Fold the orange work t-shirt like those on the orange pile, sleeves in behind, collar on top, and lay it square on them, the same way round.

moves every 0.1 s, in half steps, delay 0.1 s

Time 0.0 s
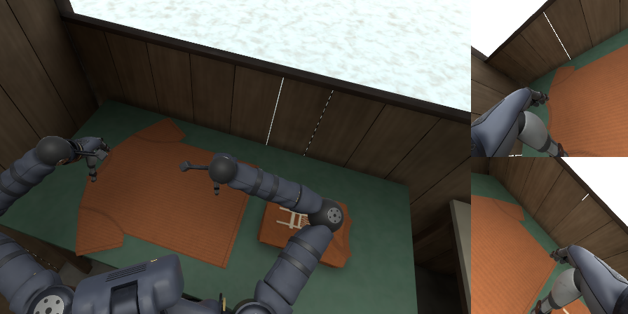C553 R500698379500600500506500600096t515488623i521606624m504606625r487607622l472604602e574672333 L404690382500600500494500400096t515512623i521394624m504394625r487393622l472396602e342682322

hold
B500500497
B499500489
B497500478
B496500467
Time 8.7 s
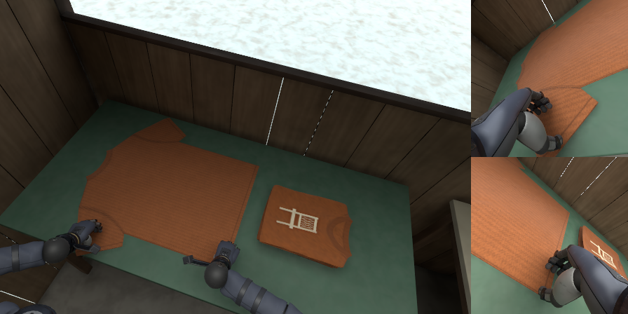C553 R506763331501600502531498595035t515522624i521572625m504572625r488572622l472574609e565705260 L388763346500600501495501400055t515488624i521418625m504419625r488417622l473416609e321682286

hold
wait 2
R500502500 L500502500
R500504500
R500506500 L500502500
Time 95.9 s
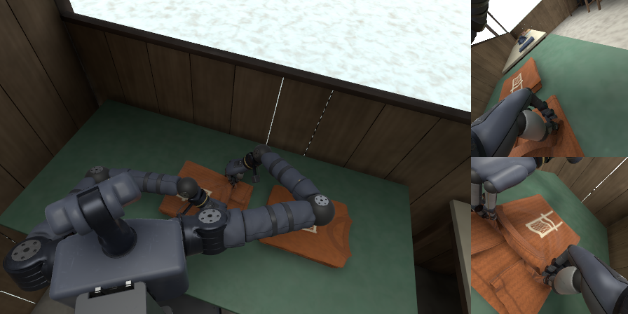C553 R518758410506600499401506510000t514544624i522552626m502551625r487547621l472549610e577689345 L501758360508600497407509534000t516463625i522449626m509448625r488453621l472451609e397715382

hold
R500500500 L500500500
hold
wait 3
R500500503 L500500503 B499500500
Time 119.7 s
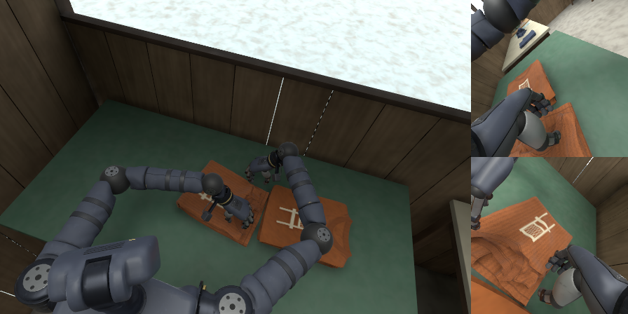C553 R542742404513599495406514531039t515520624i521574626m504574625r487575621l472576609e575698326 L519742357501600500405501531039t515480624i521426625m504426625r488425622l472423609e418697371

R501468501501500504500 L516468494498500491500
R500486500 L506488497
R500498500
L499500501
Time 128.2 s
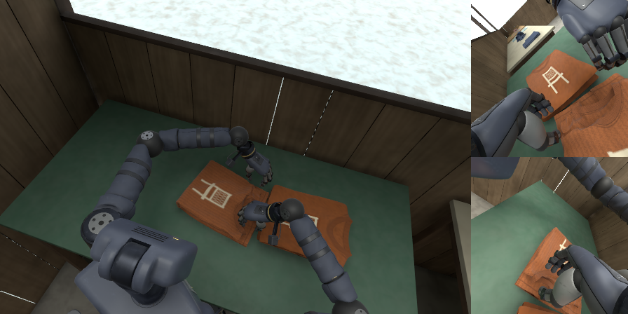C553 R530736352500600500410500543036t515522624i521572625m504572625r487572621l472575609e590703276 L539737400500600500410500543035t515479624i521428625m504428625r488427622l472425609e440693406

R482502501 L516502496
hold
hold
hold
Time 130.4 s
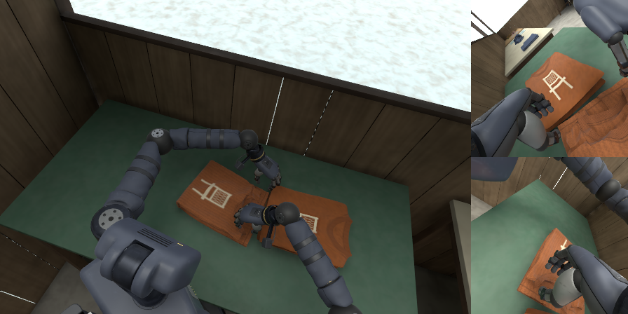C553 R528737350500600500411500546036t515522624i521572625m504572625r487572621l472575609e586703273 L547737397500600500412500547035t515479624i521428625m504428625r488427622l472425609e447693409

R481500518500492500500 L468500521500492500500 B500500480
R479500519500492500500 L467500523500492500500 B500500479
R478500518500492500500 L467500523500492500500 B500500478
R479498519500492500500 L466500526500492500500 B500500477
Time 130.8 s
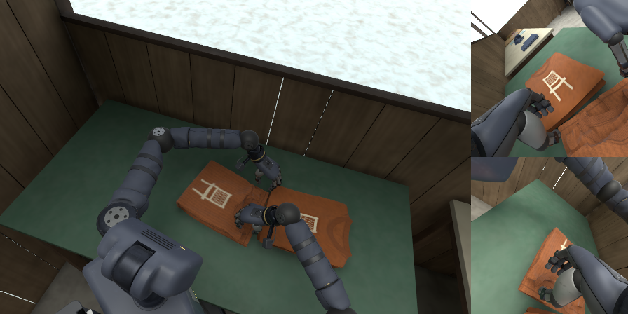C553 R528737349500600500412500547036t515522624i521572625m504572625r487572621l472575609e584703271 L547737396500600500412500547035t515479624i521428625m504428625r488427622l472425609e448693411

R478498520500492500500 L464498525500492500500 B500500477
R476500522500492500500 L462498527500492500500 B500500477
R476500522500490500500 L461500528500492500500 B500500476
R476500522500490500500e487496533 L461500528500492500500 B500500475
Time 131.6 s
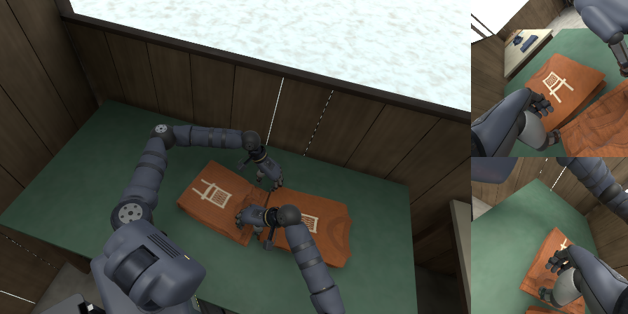C553 R529737349500600500412500548036t515522624i521572625m504572625r487572621l472575609e578702267 L548737395500600500412500548035t515479624i521428625m504428625r488427622l472425609e450693415

R475500523500490500500 L459500529501490501500 B500500475
R476500522500490500500 L459498529501492501500 B500500476
R474500522500490500500 L459500529500492500500 B500500476
R474500522500492500500 L459500529500490500500 B500500476
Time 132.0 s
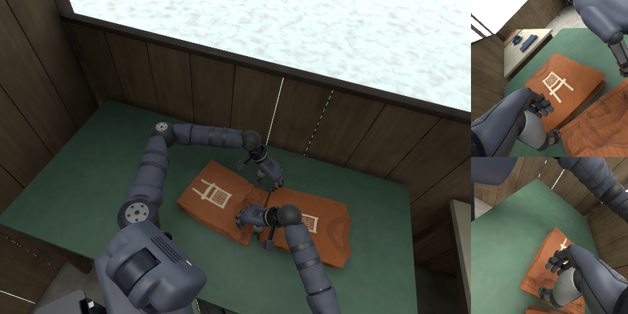C553 R529737349500600500412500548036t515522624i521572625m504572625r487572621l472575609e574702266 L549737395500600500412500548035t515479624i521428625m504428625r488427622l472425609e450692416

R475500523500492500500 L459500529500490500500 B500500477
R476500522500490500500 L461500528500492500500 B500500478
R476500522500490500500 L462500527500492500500 B500500478
R476500522500492500500 L464498525500490500500 B500500478
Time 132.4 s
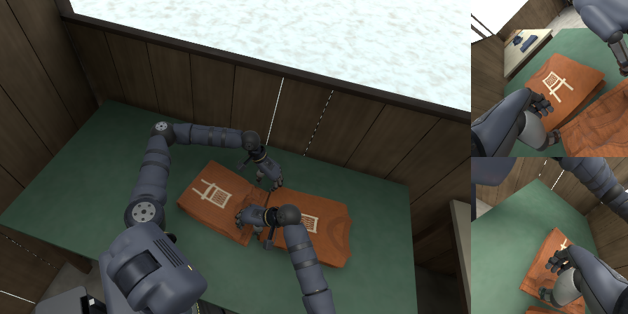C553 R528737349500600500412500548036t515522624i521572625m504572625r487572621l472575609e570702265 L548737395500600500412500548035t515479624i521428625m504428625r488427622l472425609e450692417

R478500520500492500500 L465498527500490500500 B500500479
R478500520500492500500 L465500527499492501500 B500500481
R478500520501492499500 L465500524499492501500 B500500482
R479500519501492499500e488494525 L465500524500492500500 B500500482
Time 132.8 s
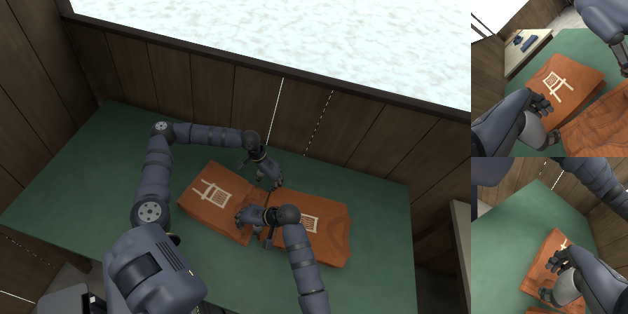C553 R528737349500600500412500548036t515522624i521572625m504572625r487572621l472575609e566702265 L548737396500600500412500547035t515479624i521428625m504428625r488427622l472425609e449692417

R482498516500492500500e489492521 L469500523500494500500 B500500483
R482498516500494500500e489492524 L472500520501494501500 B500500484
R482500516500494500500 L472500520501494501500 B500500486
R484500515500494500500 L474500519500494500500 B500500487
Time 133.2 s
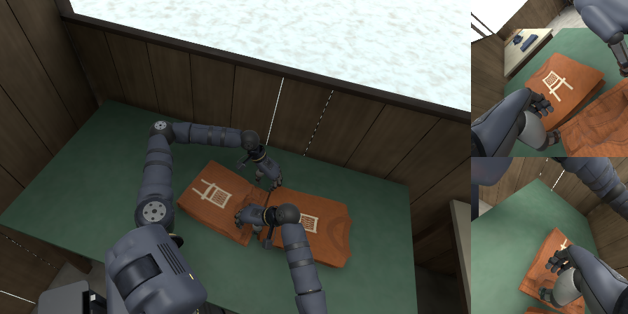C553 R528737349500600500412500547036t515522624i521572625m504572625r487572621l472575609e563701264 L547737396500600500412500547035t515479624i521428625m504428625r488427622l472425609e449691417

R485500514500494500500 L475500517500494500500 B500500488
R487500512500494500500 L478498515500494500500 B500500489
R488500511501496501500 L480498513500494500500 B500500490
R488498511501496501500 L482500513500496500500 B500500492
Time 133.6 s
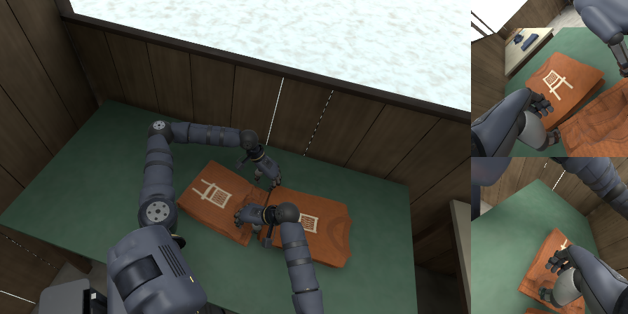C553 R527737350500600500411500546036t515522624i521572625m504572625r487572621l472575609e561701265 L546737397500600500411500546035t515479624i521428625m504428625r488427622l472425609e448691417

R490498509500496500500 L484500512500496500500 B500500493
R491500508500496500500 L485500511 B500500495
R491500505 L487500509500498500500 B500500496
R493500504500498500500 L490500507500498500500
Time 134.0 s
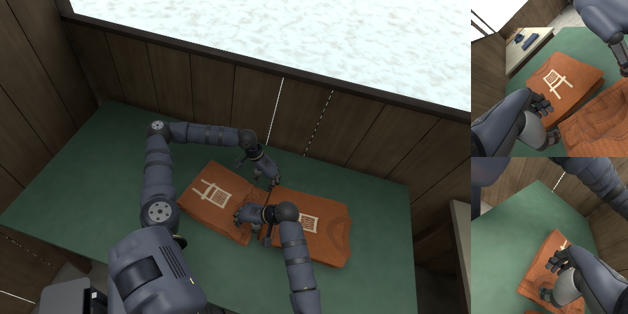C553 R527737351500600500411500545036t515522624i521572625m504572625r487572621l472575609e559701266 L545737398500600500411500546035t515479624i521428625m504428625r488427622l472425609e447690416

R494500505 L488500505500498500500
R491500505500498500500 L487500507500498500500 B501500501
R490500501 L489500502 B503500503
R492500497 L492500497 B505500506
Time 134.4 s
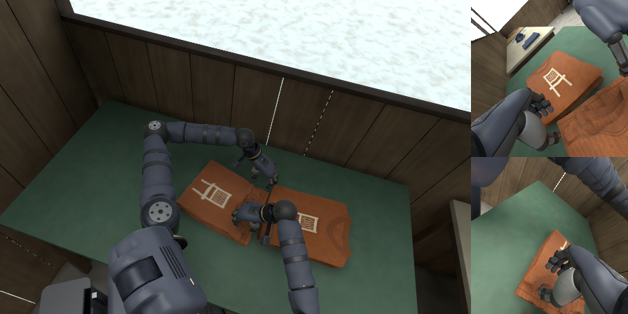C553 R525737352500600500410500544036t515522624i521572625m504572625r487572621l472575609e558701267 L543737399500600500410500544035t515479624i521428625m504428625r488427622l472425609e444690416

R492500494 L493500493 B506500509
R489500491500502500500 L493500490 B508500512
R489500488 L493498487500502500500 B509500513
R491500484500504500500 L495498483500504500500 B511500515
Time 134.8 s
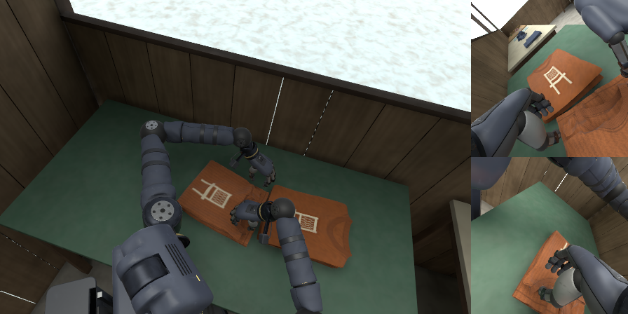C553 R524737353500600500409500542036t515522624i521572625m504572625r487572621l472575609e561701269 L541737400500600500409500542035t515479624i521428625m504428625r488427622l472425609e442690416

R491500481500506500500 L498500477500506500500 B512500516
R490500480500506500500 L500500476500506500500 B514500518
R490500477500506500500 L500500473500506500500 B515500519
R488500475500506500500 L501500472500508500500 B515500520
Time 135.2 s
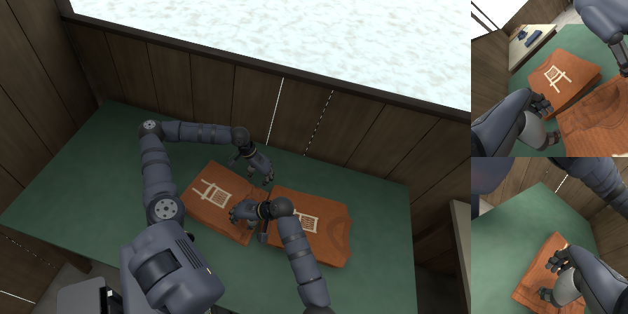C553 R523737353500600500409500541036t515522624i521572625m504572625r487572621l472575609e571702273 L540737401500600500409500541035t515479624i521428625m504428625r488427622l472425609e439690416

R490500474500506500500 L503500470500508500500 B515500521
R488500473500508500500e515492475 L501500469499508501500 B516500521
R490500471500508500500e515492475 L503500468499508501500 B516500522
R491500473500508500500 L504500466500508500500 B516500522
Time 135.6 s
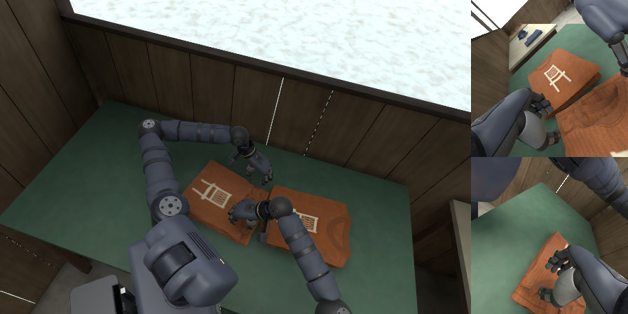C553 R523737353500600500409500541036t515522624i521572625m504572625r487572621l472575609e578702276 L539737401500600500409500541035t515479624i521428625m504428625r488427622l472425609e439690417

R491500473499508501500 L504500469500508500500 B516500521
R491498473500508500500 L506500468500508500500 B516500520
R495500474500508500500 L508500468500508500500 B515500519
R495500474500508500500 L508500471500508500500 B514500518
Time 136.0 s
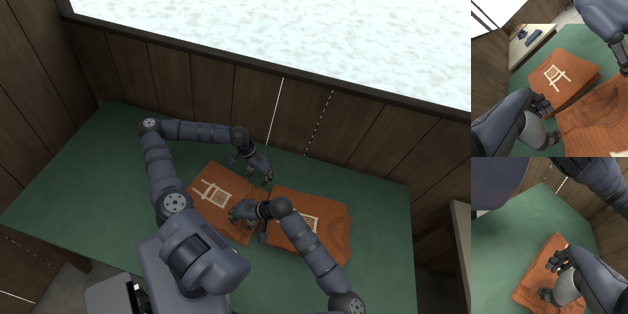C553 R523737353500600500409500541036t515522624i521572625m504572625r487572621l472575609e590701282 L539737401500600500409500541035t515479624i521428625m504428625r488427622l472425609e439690419

R497500476500508500500 L507498472500508500500 B512500517
R497500479500506500500 L507498475500506500500 B511500515
R497500481500506500500 L507500478500506500500 B510500513
R499500484500506500500 L509500481500506500500 B508500511
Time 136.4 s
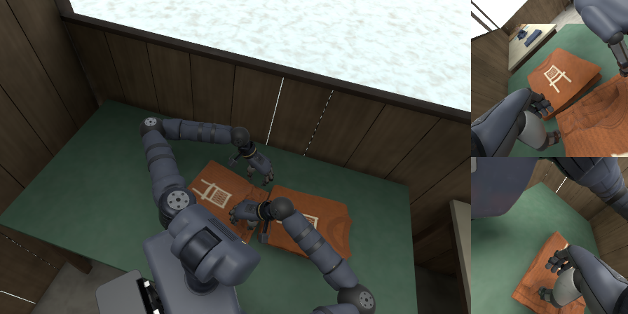C553 R523737353500600500409500541036t515522624i521572625m504572625r487572621l472575609e595701285 L540737401500600500409500541035t515479624i521428625m504428625r488427622l472425609e440690420

R502500485499506501500 L511500482500506500500 B506500508
R502498487500504500500 L511500485 B505500506
R503498492500502500500 L509498489500504500500
R504500496500502500500 L507500493 B501500501
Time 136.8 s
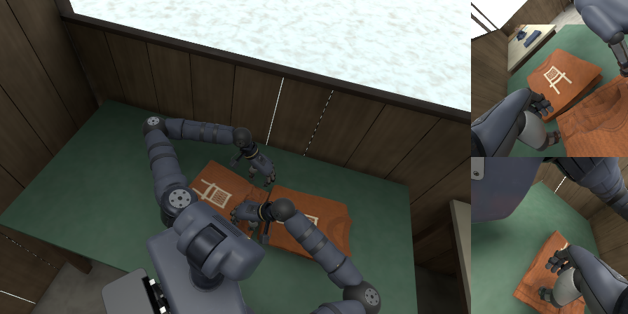C553 R524737352500600500409500542036t515522624i521572625m504572625r487572621l472575609e599701286 L542737400500600500409500542035t515479624i521428625m504428625r488427622l472425609e442691422

R503500497500502500500 L507500496
R502500496500502500500 L506500497
L503500497500502500500
hold
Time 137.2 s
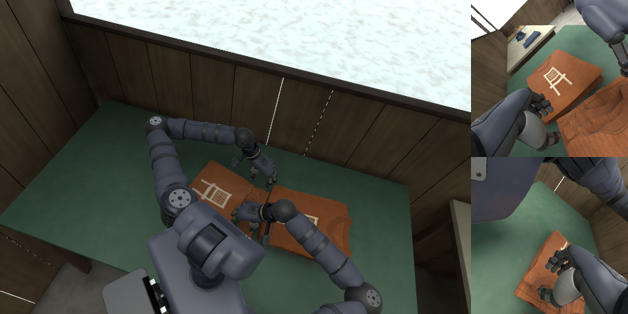C553 R525737352500600500410500544036t515522624i521572625m504572625r487572621l472575609e600701286 L543737399500600500410500543035t515479624i521428625m504428625r488427622l472425609e444691422

hold
R500498500
hold
hold
hold
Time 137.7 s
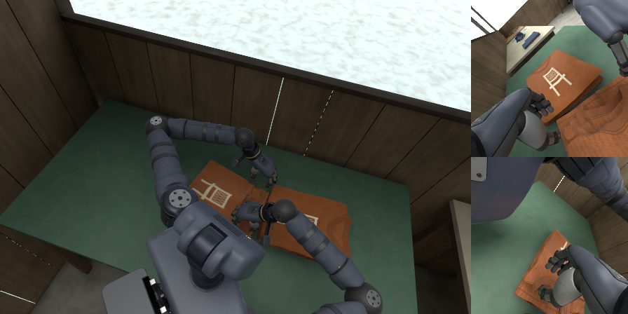C553 R525737352500600500410500544036t515522624i521572625m504572625r487572621l472575609e600701285 L543737399500600500410500544035t515479624i521428625m504428625r488427622l472425609e444691423

R500508500 L501508499
R500516500501500501500 L501516499
R500524500501500504500 L504524499501500501500
R499530499503500506500 L507530499
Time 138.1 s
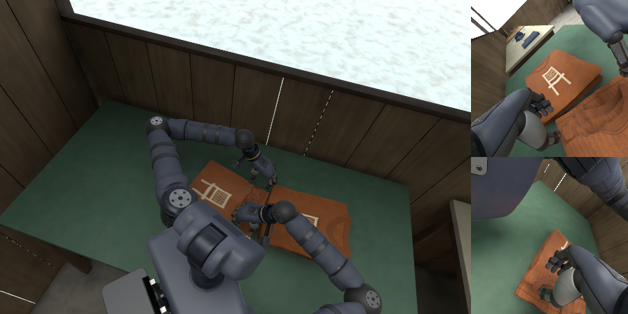C553 R525739352499600501410499544036t515522624i521572625m504572625r487572621l472575609e600702285 L543740399499600500410499544035t515479624i521428625m504428625r488427622l472425609e444692423

R501536499503500506500 L506534497501500501500
R501540499503500506500 L506538497501500504500
R500542500503500506500 L506540497
R500540500504500504500 L506540497501500501500
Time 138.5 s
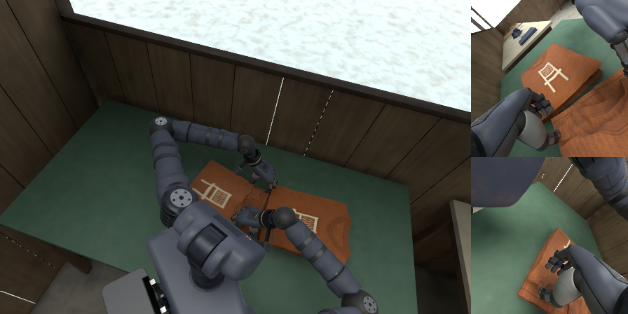C553 R525747352495600502410494544036t515522624i521572625m504572625r487572621l472575609e600709282 L545748398497600501410497544035t515479624i521428625m504428625r488427622l472425609e447693423

R500538500503500503500 L506536500501498501500
R500532500501500504500 L504532499503500503500
R500526500501500504500 L504524499501500501500
R499520499 L504518499
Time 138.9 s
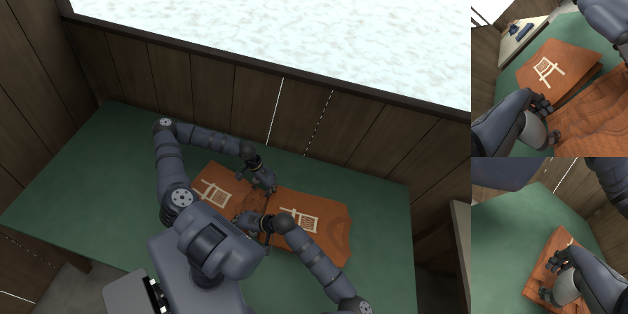C553 R525755352491600504410491543036t515522624i521572625m504572625r487572621l472575609e600715280 L546755398496600502410495544035t515479624i521428625m504428625r488427622l472425609e450695424

R499510499501500501500 L501510499
hold
R500500500
L500500500
hold
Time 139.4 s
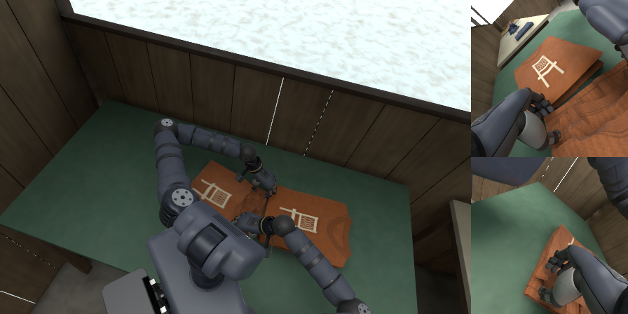C553 R525757352490599504411489543036t515522624i521572625m504572625r487572621l472575609e599718279 L546757398496600502410495544035t515479624i521428625m504428625r488427622l472425609e450696424

R500502500 L500502500
R500504500 L500504500
R500506500 L500508500501498501500
R500508500 L500510500
R497510500 L499510499500498500500
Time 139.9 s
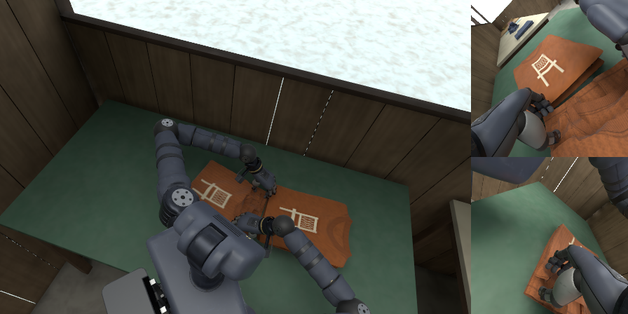C553 R525758352490599504410489543036t515522624i521572625m504572625r487572621l472575609e599718278 L546758398495600503410494543035t515479624i521428625m504428625r488427622l472425609e451696424

R497512500 L499510499500496500500
R499512501 L497514500
R500512500 L499518501500496503500
R500512500 L499520501m500497501
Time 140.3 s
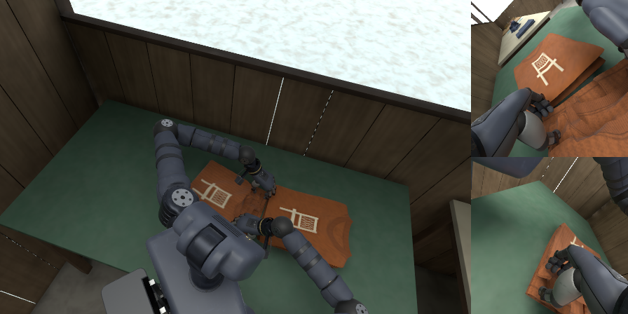C553 R524761352491599505410490543036t515522624i521572625m504572625r487572621l472575609e598720278 L546760398496600503409495541034t515479624i521428625m504430624r488427622l472425609e450696424

R501510501 L499520501500498503500
R500508503 L499522501m500495502
R500506503 L499522501500498506500m500494502
Lm500494502
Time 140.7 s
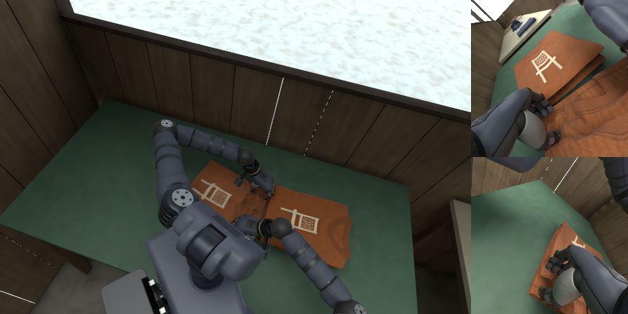C553 R524763352490599504410490543036t515522624i521572625m504572625r487572621l472575609e598721278 L545763398496600502408495539035t515479624i521428625m504429625r488427622l472425609e450697424

hold
hold
hold
Lm500499500
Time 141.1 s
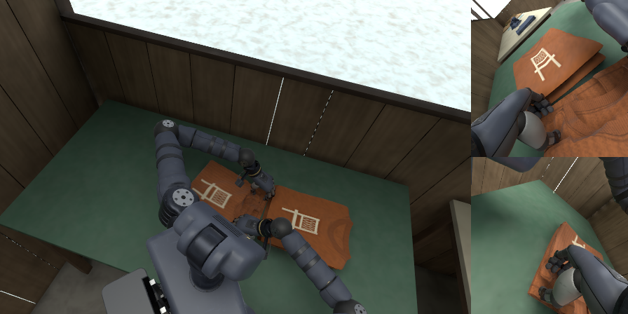C553 R524763352490599504411489543036t515522624i521572625m504572625r487572621l472575609e598721278 L546763398495600502408494539037t515479624i521428625m504426626r488427622l472425609e451697424

R500502500 L500502500m500500499
R500504500 L500504500
R500504500 Lt500499501m500501500
R500504500 L500504500
